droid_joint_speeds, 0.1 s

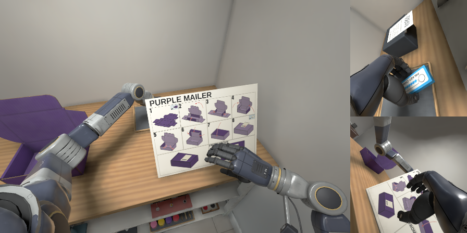R joints 97 30 -97 121 103 -62 -75, 368 -59 143, 37 65 -66, 2 70 71, 60, tips 15 10 124, 21 85 126, 4 85 125, -12 86 121, -27 87 109. L joints 37 64 -67 63 71 -59 -31, 650 194 30, 9 3 -100, -72 70 -4, 53, tips 15 -13 124, 21 -81 125, 4 -81 125, -12 -81 121, -28 -83 109. Torso joints 529. Base. Head 12 44. Camera 114 17 574, 70 15 -70, 21 -98 0

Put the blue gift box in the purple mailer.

[0.00, 0.00, 0.00, 0.00, 0.00, 0.00, 0.00, 0.38, 0.000, 0.000, 0.000, 0.000, 0.000, 0.000, 0.000, 0.000, 0.000, 0.000, 0.000, 0.000, 0.000, 0.000, 0.000, 0.00, -0.05, -0.01, -0.03, -0.02, 0.05, -0.04, 0.47, 0.000, 0.000, 0.000, 0.000, 0.000, 0.000, 0.000, 0.000, 0.000, 0.000, 0.000, 0.000, 0.000, 0.000, 0.000, 0.000, 0.000, 0.000, 0.00, 0.00, 0.00]
